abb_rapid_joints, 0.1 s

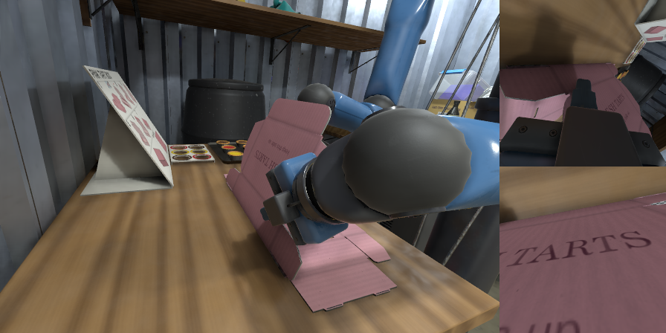R joints -30 5 96 -7 -81 20, 492 -14 839, 35 5 -93, 16 -99 0, 93. L joints 12 13 81 52 -94 15, 537 131 887, 13 -77 -62, 33 -55 76, 0. Torso joints 719. Base. Camera 645 437 1068, -20 -92 -32, -98 19 7
T_ROB_R: MoveAbsJ [-29.5,4.9,95.8,-7.3,-81.3,20.1], vmax, fine, tool0;
T_ROB_R: g_MoveTo 92.8;
T_ROB_L: MoveAbsJ [11.7,13.3,80.6,52.0,-94.0,15.4], vmax, fine, tool0;
T_ROB_L: g_MoveTo 0.0;
Set_torso [718.6];
Set_base [0.0,0.0,0.0];

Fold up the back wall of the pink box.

T_ROB_R: MoveAbsJ [-30.2,5.4,92.9,-9.0,-80.4,20.8], vmax, fine, tool0;
T_ROB_R: g_MoveTo 94.0;
T_ROB_L: MoveAbsJ [8.9,10.0,84.7,48.5,-92.8,2.4], vmax, fine, tool0;
T_ROB_L: g_MoveTo 0.2;
Set_torso [717.4];
Set_base [0.1,0.2,0.0];
